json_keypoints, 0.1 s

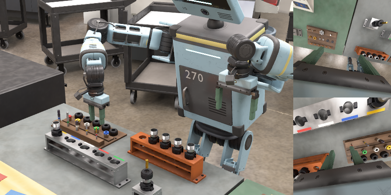R 448 -295 153, -1 0 -100, 0 -100 0, 48. L 457 356 401, 0 0 -100, 0 -100 0, 110. Base. Camera 1644 998 1021, -70 -59 -40, -65 76 0
{"right": {"points": [449.0, -295.1, 273.2, 448.1, -261.2, 153.2, 448.3, -329.0, 153.2]}, "left": {"points": [457.1, 356.3, 521.4, 457.0, 291.3, 401.4, 456.9, 421.3, 401.4]}, "base": [0.0, 0.0, 0.000]}

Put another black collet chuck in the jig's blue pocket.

{"right": {"points": [427.4, -246.6, 279.2, 426.1, -212.3, 159.3, 426.4, -280.1, 159.0]}, "left": {"points": [457.1, 356.7, 521.3, 457.1, 291.6, 401.4, 456.9, 421.6, 401.3]}, "base": [-0.2, -0.1, 0.000]}
